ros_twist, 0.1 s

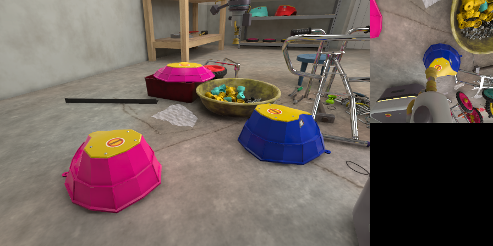R 659 -423 370, 0 0 -100, 0 -100 0, 40. Camera 462 312 443, 43 -78 -45, -88 -47 -2

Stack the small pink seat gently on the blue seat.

twist: {linear: {x: -0.001, y: 0.000, z: -0.113}, angular: {x: 0.00, y: 0.00, z: 0.00}}
gripper: {position: 0.040}
